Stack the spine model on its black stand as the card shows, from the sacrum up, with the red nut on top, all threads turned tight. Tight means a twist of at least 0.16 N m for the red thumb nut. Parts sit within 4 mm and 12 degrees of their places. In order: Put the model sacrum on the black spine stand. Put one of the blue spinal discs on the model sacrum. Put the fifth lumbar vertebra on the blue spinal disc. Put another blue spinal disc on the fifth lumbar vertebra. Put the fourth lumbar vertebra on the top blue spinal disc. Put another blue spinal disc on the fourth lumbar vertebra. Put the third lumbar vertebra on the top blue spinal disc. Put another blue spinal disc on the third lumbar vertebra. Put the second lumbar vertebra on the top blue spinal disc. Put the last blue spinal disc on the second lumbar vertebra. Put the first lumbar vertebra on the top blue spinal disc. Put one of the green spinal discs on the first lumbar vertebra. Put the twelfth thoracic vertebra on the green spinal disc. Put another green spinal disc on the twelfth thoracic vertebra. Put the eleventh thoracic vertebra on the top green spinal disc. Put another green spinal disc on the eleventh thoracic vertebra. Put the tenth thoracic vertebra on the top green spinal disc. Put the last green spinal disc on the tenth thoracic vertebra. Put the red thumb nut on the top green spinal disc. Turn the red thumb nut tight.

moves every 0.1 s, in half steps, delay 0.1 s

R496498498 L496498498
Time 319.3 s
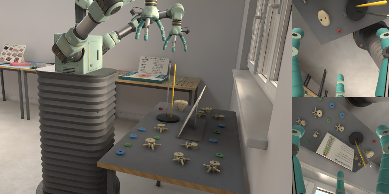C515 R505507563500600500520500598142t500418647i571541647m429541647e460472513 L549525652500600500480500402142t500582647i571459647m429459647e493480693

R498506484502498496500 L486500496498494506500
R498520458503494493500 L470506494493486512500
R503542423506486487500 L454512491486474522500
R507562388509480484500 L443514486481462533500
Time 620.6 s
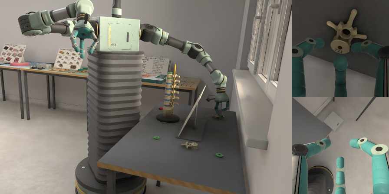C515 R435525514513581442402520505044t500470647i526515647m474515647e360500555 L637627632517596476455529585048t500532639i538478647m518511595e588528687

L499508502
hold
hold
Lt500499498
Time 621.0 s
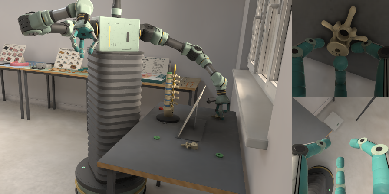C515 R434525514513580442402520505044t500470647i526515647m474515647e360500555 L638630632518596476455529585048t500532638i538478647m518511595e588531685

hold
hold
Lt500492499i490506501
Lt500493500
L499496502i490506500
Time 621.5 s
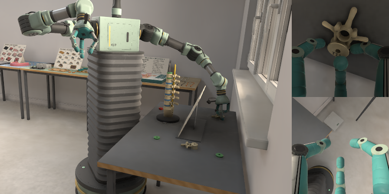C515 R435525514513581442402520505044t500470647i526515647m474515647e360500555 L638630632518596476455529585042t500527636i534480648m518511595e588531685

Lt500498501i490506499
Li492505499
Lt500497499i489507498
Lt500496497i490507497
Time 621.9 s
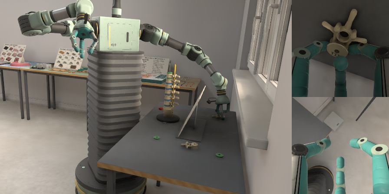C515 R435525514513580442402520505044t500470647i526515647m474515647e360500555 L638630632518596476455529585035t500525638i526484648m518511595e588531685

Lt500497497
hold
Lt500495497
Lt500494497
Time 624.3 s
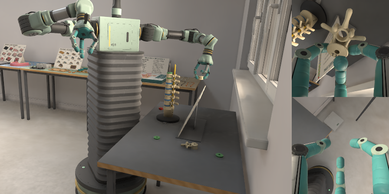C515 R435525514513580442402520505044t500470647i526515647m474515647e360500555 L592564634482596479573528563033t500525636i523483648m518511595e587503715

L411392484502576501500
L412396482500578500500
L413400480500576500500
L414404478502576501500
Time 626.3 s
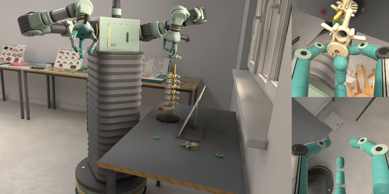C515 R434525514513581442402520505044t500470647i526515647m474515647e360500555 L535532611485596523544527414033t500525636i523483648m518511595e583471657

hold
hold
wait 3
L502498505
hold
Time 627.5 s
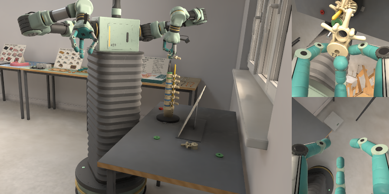C515 R434525514513581442402520505044t500470647i526515647m474515647e360500555 L534533611485596523543527414033t500525636i523483648m518511595e583472656

L512504549499502491500
L509506541499502491500
L505508524
L503510512
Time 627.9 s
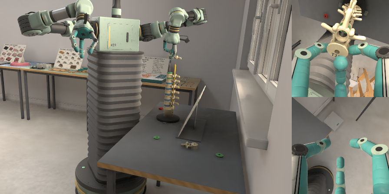C515 R434525514514580442402520505044t500470647i526515647m474515647e360500555 L536534618490597522544524413033t500525636i523483648m518511595e585472660

L500512504501500498500
L499512502
L498514504
L498516504
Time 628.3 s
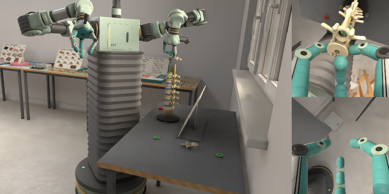C515 R434525514513581442402520505044t500470647i526515647m474515647e360500555 L537537618491597523544524414033t500525636i523483648m518511595e585473660

L498520504
L498524504
L501528503
L501532503
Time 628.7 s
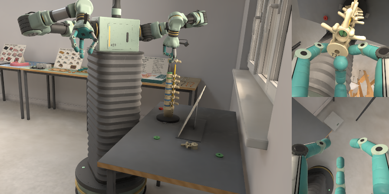C515 R434525514513580442402520505044t500470647i526515647m474515647e360500555 L537541619491597523544524414033t500525636i523483648m518511595e586475660

L499540502
L499550502t500497501
L499554502t500495500
L501550503t500493498
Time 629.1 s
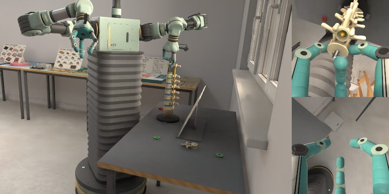C515 R434525514513581442402520505044t500470647i526515647m474515647e360500555 L537548618491597523544524414033t500525637i522483648m518511595e586480659

L499538502t500491496
L498526504t500492496
L498512504t500493496
hold
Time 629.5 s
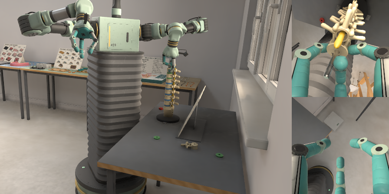C515 R434525514513581442402520505044t500470647i526515647m474515647e360500555 L537555618491597523544524414033t500524637i523482648m518511595e587485657

hold
Lt500507502i509495500
Lt500512503i509498499
Lt500513502i509501498
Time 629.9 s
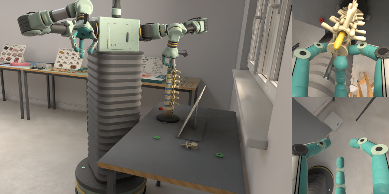C515 R434525514513581442402520505044t500470647i526515647m474515647e360500555 L537555619491597523544524413036t500526638i526481648m518511595e587485657

Lt500506501i509499499
Lt500498500i504499500
Lt500495500
Lt500495500i499499501
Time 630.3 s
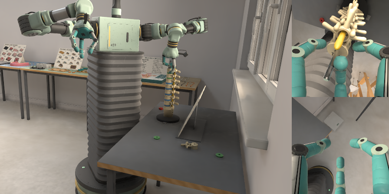C515 R434525514513580442402520505044t500470647i526515647m474515647e360500555 L537555619491597523544524414047t500533639i535480647m518511595e587485657

Li499500500
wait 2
L479494504
L456490505t500499499
L427484503
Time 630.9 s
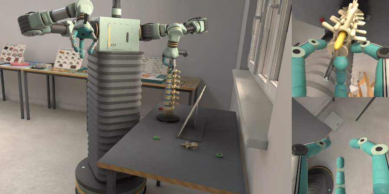C515 R434525514513581442402520505044t500470647i526515647m474515647e360500555 L536555619491597523544524414044t500530639i534480647m518511595e587485657

L413476495499506497500i501500500
L424458459497522488500
L453442421492540477500
L505438391487554468500
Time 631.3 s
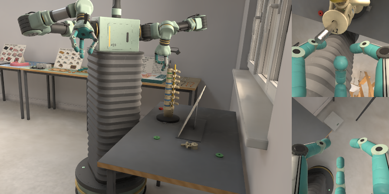C515 R434525514513580442402520505044t500470647i526515647m474515647e360500555 L524552617494597522541523412043t500529638i534480647m518511595e582481646

L550446384484560465500
L591460395481562464500
L617470409476562464500
L637476430472562464500
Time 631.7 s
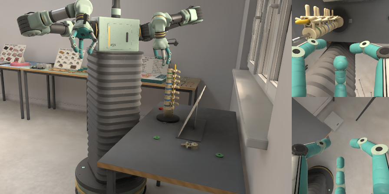C515 R434525513514581442402520505044t500470647i526515647m474515647e360500555 L529543598518597513514510402043t500529638i534480647m518511595e572472634

L649478446468560467500
L654472466466560468500
L652466480464560472500
L645450497466554477500
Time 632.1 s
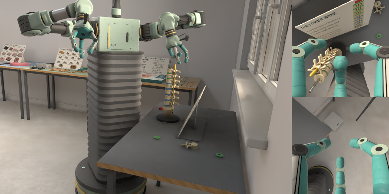C515 R434525514514580442402520505044t500470647i526515647m474515647e360500555 L552539586536592487479494402043t500529638i534480647m518511595e580479644

L631440510469548480500
L606436517476536485500
L577442518483526488500
L543460512
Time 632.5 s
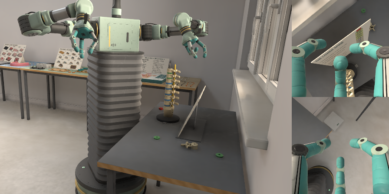C515 R434525514514580442402520505044t500470647i526515647m474515647e360500555 L575530585539583460451482415043t500529638i534480647m518511595e591491667

hold
L504492502
hold
L499498502
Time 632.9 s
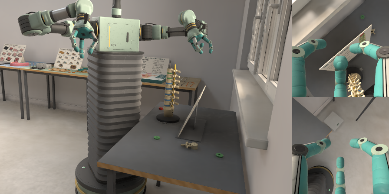C515 R434525514513580442402520505044t500470647i526515647m474515647e360500555 L581525586539580455446480418043t500529638i534480647m518511595e592492673

hold
hold
hold
L495498502
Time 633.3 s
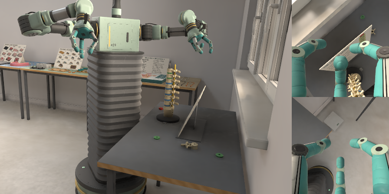C515 R434525514513581442402520505044t500470647i526515647m474515647e360500555 L581525586539580455446480418043t500529638i534480647m518511595e592492673

hold
hold
hold
hold
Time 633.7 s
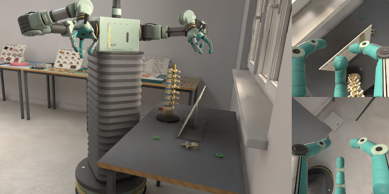C515 R434525514513581442402520505044t500470647i526515647m474515647e360500555 L580525586539580455446480418043t500529638i534480647m518511595e592492673

B500499501
B500497506
B500495513
B500492521
B500488528
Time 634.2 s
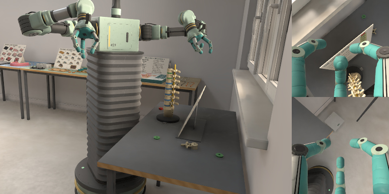C515 R437525513515580443402520503044t500470647i526515647m474515647e361500553 L581525589540580456448480417043t500529638i534480647m518511595e591492675

B500485535
B501482542
B501479548
B501476554
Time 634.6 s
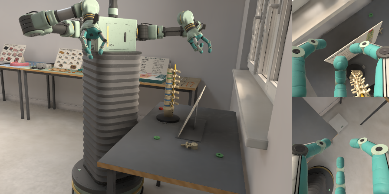C515 R447525510521580444402520493044t500470647i526515647m474515647e367500543 L583525600544580460457480412043t500529638i534480647m518511595e585492685

B501475560
B501473566
B501470571
B502468576
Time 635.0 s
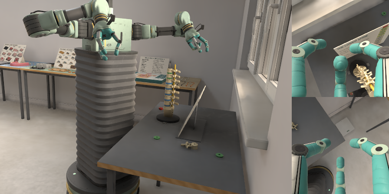C515 R466525506530581449405520476044t500470647i526515647m474515647e380500526 L584525619550580468472480406043t500529638i534480647m518511595e572492702

B502466580
B502465583
B502463585
B503462588
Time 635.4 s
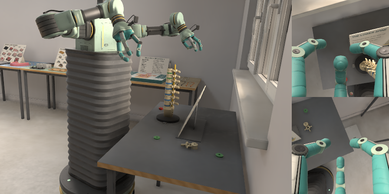C515 R490525507540581457413520456044t500470647i526515647m474515647e402500508 L580525643556580480494480402043t500529638i534480647m518511595e550492721

B503462590
B503462592
B503461592
B503460592
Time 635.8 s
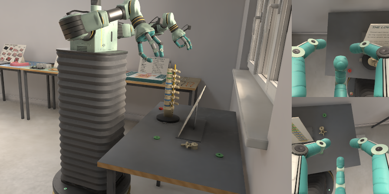C515 R516525514550581468426520435044t500470647i526515647m474515647e430500493 L570525668560580495518480404043t500529638i534480647m518511595e521492736

B503461592
B503462591
B503463589
B502463586
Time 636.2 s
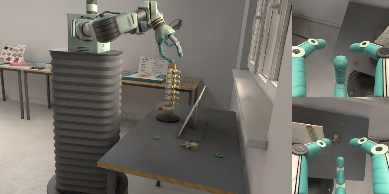C515 R540525527556581482445520419044t500470647i526515647m474515647e463500485 L553525690559580510542480412043t500529638i534480647m518511595e489492744

B502465583
B502466580
B502468576
B502470571
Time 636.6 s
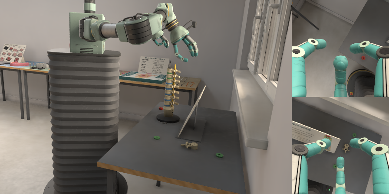C515 R558525544559581495465520408044t500470647i526515647m474515647e493500486 L533525706555580523561480424043t500529638i534480647m518511595e458492743

B501472566
B501474561
B501476556
B501479549
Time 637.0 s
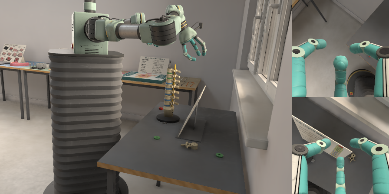C515 R569525561559581506482520404044t500470647i526515647m474515647e516500492 L516525715550580533574480436043t500529638i534480647m518511595e434492738

B501482543
B500485536
B500488529
B500491521
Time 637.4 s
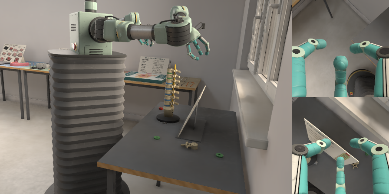C515 R575525572558581513494520402044t500470647i526515647m474515647e532500498 L504525719546580538581480445043t500529638i534480647m518511595e419492732

B500494514
L497498501
hold
hold
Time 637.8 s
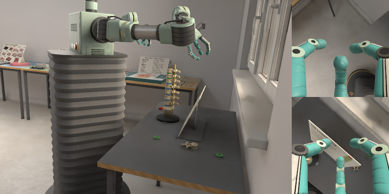C515 R576525575557581515497520402044t500470647i526515647m474515647e537500500 L501525720544580540583480448043t500529638i534480647m518511595e414492729

hold
hold
hold
R501510487499510502500
R507522475498520504500
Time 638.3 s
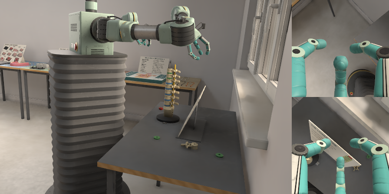C515 R576525575557580515497520402044t500470647i526515647m474515647e536500500 L501525720544580540583480448043t500529638i534480647m518511595e414492729

R511538459499534506500
R515548450499546508500
R517562440500558511500
R519568434499568513500
